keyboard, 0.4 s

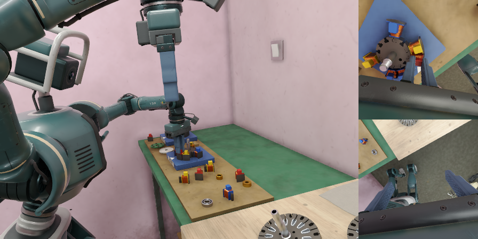R -19 55 469, 0 100 0, 3 0 -100, 110. L -34 386 1090, 0 100 0, -69 0 -72, 14. Base. Camera 465, -2 23 97, 100 10 0

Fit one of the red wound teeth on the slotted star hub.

L> z13
